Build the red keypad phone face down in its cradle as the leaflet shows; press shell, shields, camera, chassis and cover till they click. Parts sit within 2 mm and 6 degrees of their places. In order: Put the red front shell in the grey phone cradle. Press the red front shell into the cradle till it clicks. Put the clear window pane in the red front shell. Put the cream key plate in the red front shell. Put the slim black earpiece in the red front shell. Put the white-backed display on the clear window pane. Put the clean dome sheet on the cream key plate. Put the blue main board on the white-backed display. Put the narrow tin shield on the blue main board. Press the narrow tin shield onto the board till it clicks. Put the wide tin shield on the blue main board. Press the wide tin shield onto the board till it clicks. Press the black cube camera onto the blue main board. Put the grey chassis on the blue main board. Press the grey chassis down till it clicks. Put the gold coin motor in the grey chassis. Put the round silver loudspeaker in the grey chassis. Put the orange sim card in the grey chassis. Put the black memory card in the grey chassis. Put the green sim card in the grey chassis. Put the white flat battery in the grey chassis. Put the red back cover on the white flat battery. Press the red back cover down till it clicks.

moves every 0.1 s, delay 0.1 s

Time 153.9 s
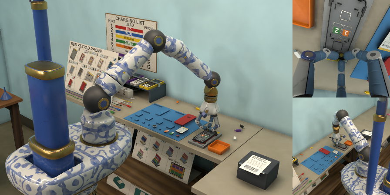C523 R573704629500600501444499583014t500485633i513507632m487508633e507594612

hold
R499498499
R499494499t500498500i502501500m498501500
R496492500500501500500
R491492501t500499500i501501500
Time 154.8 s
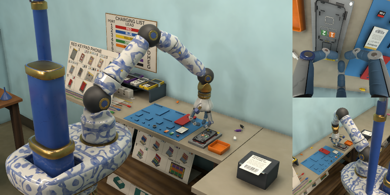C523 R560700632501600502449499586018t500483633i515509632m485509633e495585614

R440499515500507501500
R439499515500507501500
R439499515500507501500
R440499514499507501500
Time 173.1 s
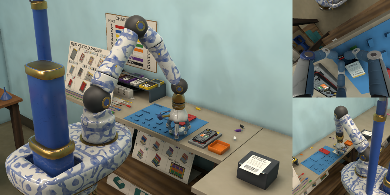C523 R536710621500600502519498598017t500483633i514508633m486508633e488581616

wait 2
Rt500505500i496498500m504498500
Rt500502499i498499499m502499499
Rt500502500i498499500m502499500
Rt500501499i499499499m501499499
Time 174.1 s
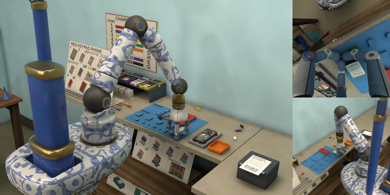C523 R536709621500600502519498598009t500487632i510506632m490506632e488581615

Rt500501500i499499499m501499499
hold
Rt500501499i498499499m502499499
Ri499499500
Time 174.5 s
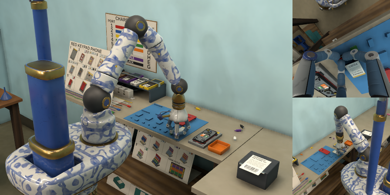C523 R536709621500600502519498598008t500488632i510506632m490506632e488581615

hold
hold
R500496499
R500491499
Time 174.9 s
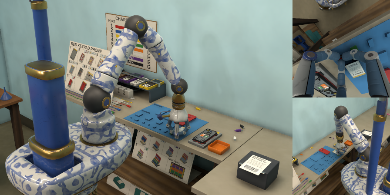C523 R536709621500600502519498598007t500488632i510505632m490506632e487580615

R503487497
R509485495
R523487490
R535492485
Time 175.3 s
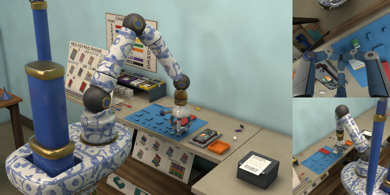C523 R542703619500600502519498598007t500488632i510505632m490506632e487579613

R542497481
R543500480
R534503485
R523505490
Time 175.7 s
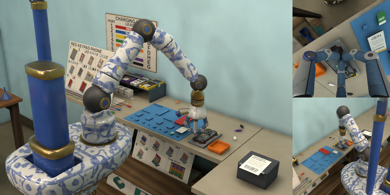C523 R559702612499600501519499598007t500488632i510505632m490506632e498585611

R511504495
R503503497
hold
hold
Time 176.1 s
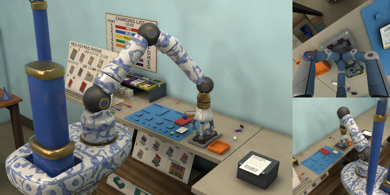C523 R563704611500600502519498598007t500488632i510505632m490506632e501587610

hold
R499503500500501500500
R500506499500502500500t500501500i499500499m501498499
R500505499
R500503499500501499500
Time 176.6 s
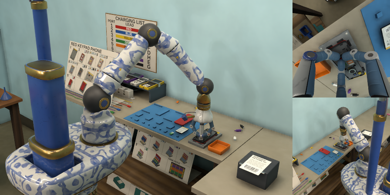C523 R563706611500600501521499598007t500488632i509505632m490506632e502588611

hold
hold
hold
R499501499m500499500
Rt500499500i501500500m499500500
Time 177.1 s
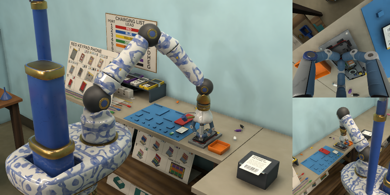C523 R563706611501600501521499598007t500488632i509505632m490506632e501588611

Rt500498500i501501500m499501500
Rt500497500i502501500m498501500
Ri502501500m498501500
Rt500497501i502501500m498501500
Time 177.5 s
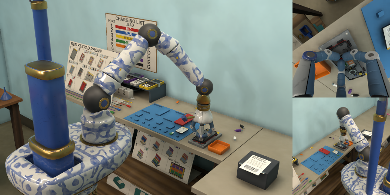C523 R563706611501600501521499598009t500487631i511506632m489506632e502588611

hold
Rt500497502
R499499499
R499498499t500497502
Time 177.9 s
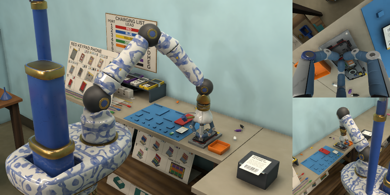C523 R563706611501600501521499598012t500486631i512507632m488507632e501588611

R499497499
R500497499t500498501
Rt500501500i501500500
hold
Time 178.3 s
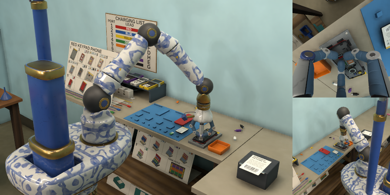C523 R563705611501600501521498598014t500483633i512507632m487507632e501587611

Ri501501501
Rm499500501
hold
R499497499e500505507
R499493499t500497500i503501500m498502500e498503506
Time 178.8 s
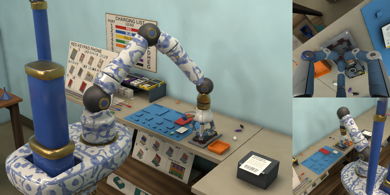C523 R563704611501600501521498598014t500485633i513508633m487507633e501587611

R497491501500497500500t500495500i504502500m496503500
R493491502500492500500t500496500
R486494506500482500500
R478498510500471500500
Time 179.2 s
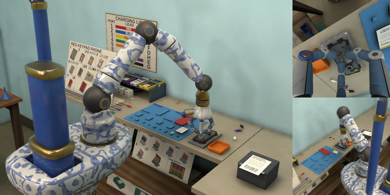C523 R560701612501600501507498600023t500480633i517510633m483510633e497584610

R472499512500463500500
R470499513500460501500
R469500514500459501500
R468500515500458500500
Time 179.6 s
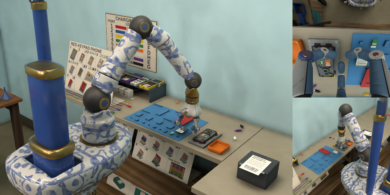C523 R547701618500600501450499587023t500480633i517510633m483510633e492578606

R469500514500459500500e489493500
R469500514500459501500
R471500514500461501500
R475499511500467500500
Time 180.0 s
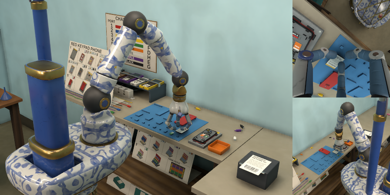C523 R534701624500600501409499541023t500480633i517510633m483510633e486574604

R483500507500477500500
R491500503500488501500
R496500501
R498500499500499500500
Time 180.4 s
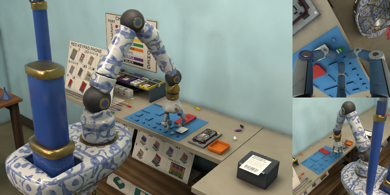C523 R529700627500600501402499519023t500480633i517510633m483510633e484573603

R499500499
hold
R500501499
R499505499
R499510499
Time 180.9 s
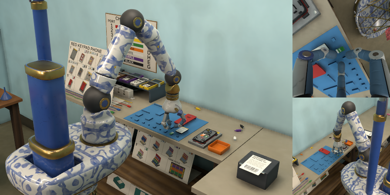C523 R529701626500600501402500519023t500480633i517510633m483510633e485573603

R499514499
R499516499
R499514499
R500510499
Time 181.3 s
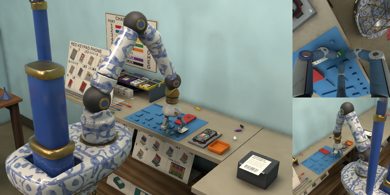C523 R529707626500600501402500519023t500480633i517510633m483510633e489576605

R500506499
R499503499
R499502499
hold
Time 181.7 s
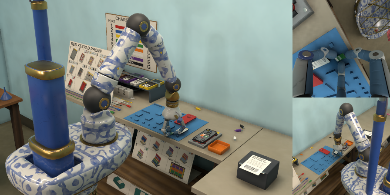C523 R529709626500600501402500519023t500480633i517510633m483510633e490577606

hold
hold
Rt500505500i495497500m505497500
hold
Rt500501499i499499499m501499499
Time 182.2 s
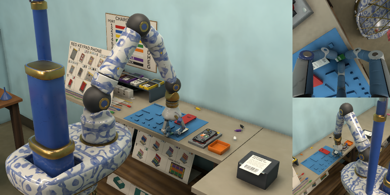C523 R529710626500600501402500519016t500484633i514508633m486508633e490577606

Rt500501499i498499498m502499498
Rt500501500m501499499
Rt500502500i498499500
Rt500501501i500500501m501499501
Rt500501500m501500500
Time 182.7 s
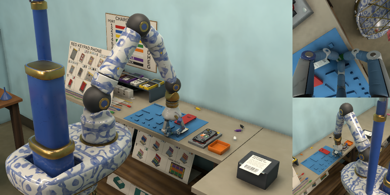C523 R529710626500600501402500519013t500485632i512507632m487507632e490577606

hold
R499497499t500500499
R499492499t500501500i499500500m501499500
R504486497
R513482495
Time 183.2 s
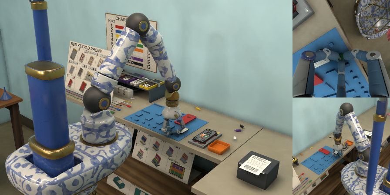C523 R529707626500600501402500519013t500486632i512507632m488507632e488575604

R529484490i499499500e507503498
R546490484e521512499
R556496481e531519498
R560499479e536524497
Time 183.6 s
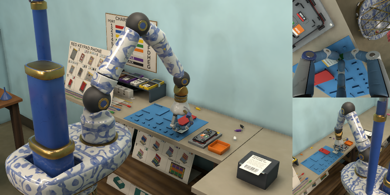C523 R545701622500600501402499519012t500486633i512507633m488507632e495578602

R554501481e534525497
R543504484e528524498
R527505489500501499500
R511505495
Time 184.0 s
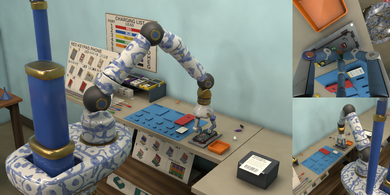C523 R567702614499600501402499519012t500486633i512507633m488507632e506587600

R502503499
R500501500
hold
hold
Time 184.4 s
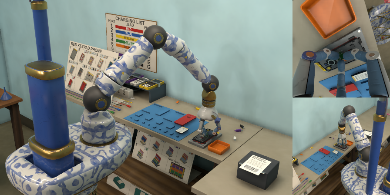C523 R568703614500600501402500520012t500486633i512507633m488507632e507587600

R499503499
R499506499500501500500
R499506499
R499505499500501499500
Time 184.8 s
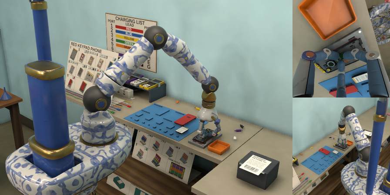C523 R568705614500600501402500521012t500486633i512507633m488507632e508588600

hold
hold
hold
R498500499501501500500
hold
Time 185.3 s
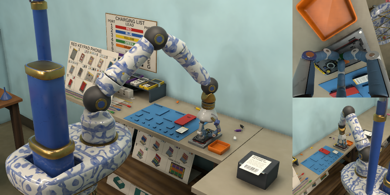C523 R568705614500600501402500522012t500486633i512507633m488507632e508588600

hold
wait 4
Rt500499500i501501500m499501500
Rt500498500i502501500m498501500
Rt500497500i503502500m497502500
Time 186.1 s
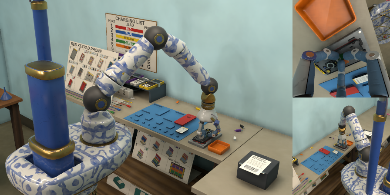C523 R568705614500600501402500522013t500485633i512507633m488507632e508588600

Rt500497500i503502500
Rt500497500i502501500m498501500
hold
R499499499t500498500
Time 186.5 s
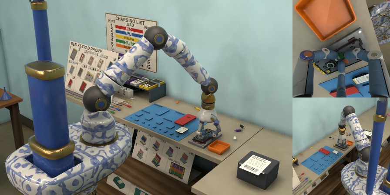C523 R568705614500600501402500522019t500482632i515509633m485509632e508588600

R499498499
R500498499t500500501i501500500
R500497499t500501500
hold
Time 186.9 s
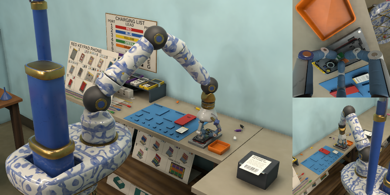C523 R568705614500600501402500522021t500481633i515509633m485509632e507588599

hold
hold
R499499500
R499498500
R499497499500501500500
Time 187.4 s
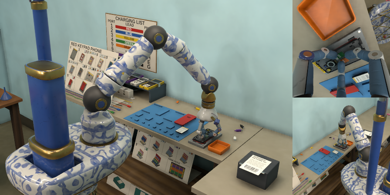C523 R568704614500600501402500522020t500481633i516509633m485509632e507587599

R499497499500503500500
R499498500500511500500
R499500500500519500500
R500500500500526500500
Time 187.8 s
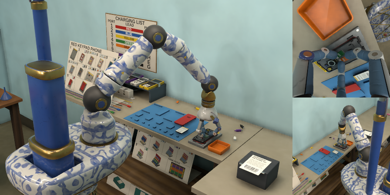C523 R568703614500600501406500533020t500482633i516509633m485509632e506587601

R500500500500529500500
R499500501500522500500
R499500500500512500500
hold
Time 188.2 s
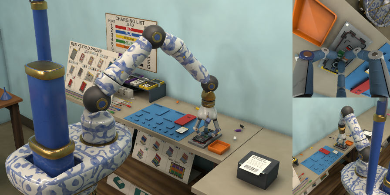C523 R568703615500600501423500564020t500482633i516509633m485509632e506588603

hold
hold
R499503499500500500500
R499506499
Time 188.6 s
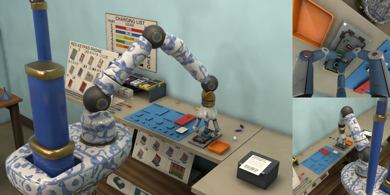C523 R568703614500600501425500566020t500482633i516509633m485509632e506588603

R499506499
R499504499
hold
R498500500
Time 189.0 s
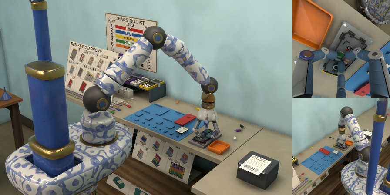C523 R568705614500600501425499566020t500482632i516509633m485509632e507589604

R497500501
R497500501
hold
R499500500
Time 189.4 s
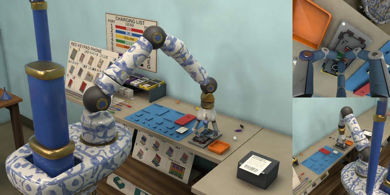C523 R567705615500600501425500566020t500482632i516509633m485509632e506589604

R499500500
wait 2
R500499498
R500495498
R500491499
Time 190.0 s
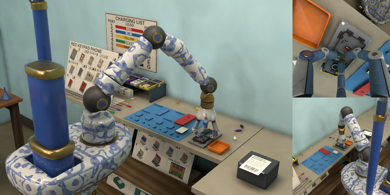C523 R568705615500600501425499566020t500482632i516509633m485509632e506588604

R499488499
R499485499e497499504
R500486499e497499505
R500490499
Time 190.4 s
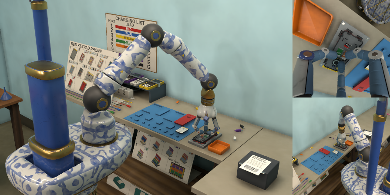C523 R568699615500600501425500566020t500482632i516509633m485509632e503586604

R499495499
hold
hold
hold
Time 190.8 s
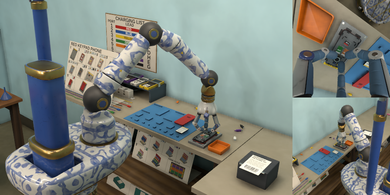C523 R568697615500600501425500566020t500482632i516509633m485509632e503585604

R498501500t500495500i505503500m495503500
R496502502t500489500i510506500m490506500
R495503503t500485503i514508504m486508504
R494503503t500485507i513508507m486508507
R494503503
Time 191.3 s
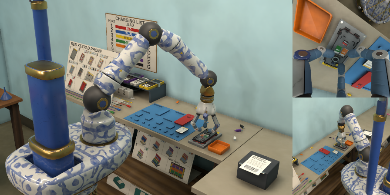C523 R566698616500600501425500566045t500469634i527515635m474515635e502585604

R494504503
R494505503
R494505502t500499501
R496503501t500501500
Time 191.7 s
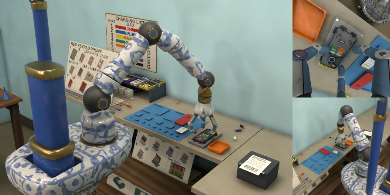C523 R564700618500600501425500566060t500462640i533519640m467519639e502585605

R498502500t500500499
R499503499t500500499
R499503499
hold
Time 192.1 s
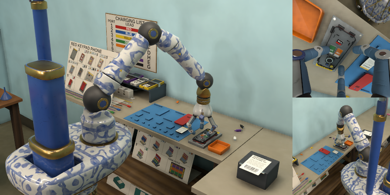C523 R563702618500600501425499566060t500462639i533519640m467519639e502585605

hold
hold
R500503499
R500505499
R499505499
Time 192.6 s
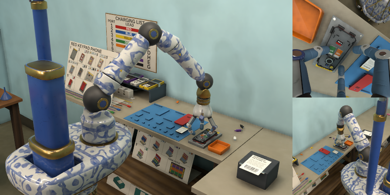C523 R563703618500600501425500566060t500462639i533519640m467519639e502586605

R499503499
hold
hold
hold
R498501500
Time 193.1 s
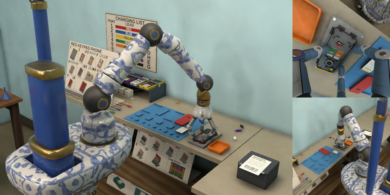C523 R563704618500600501425500566060t500462639i533519640m467519639e503586606

hold
R498500500
R498500500
R498500500
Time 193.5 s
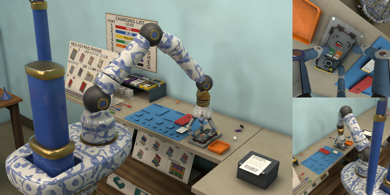C523 R563704618500600501425500566060t500462639i533519640m467519639e503586606

hold
hold
R500500499
R500499498
R499497498
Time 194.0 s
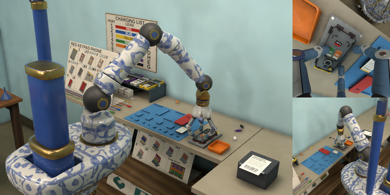C523 R563704618500600501425500566060t500462639i533519640m467519639e503586606

R498496497
R494497495
R491497493
R490498493
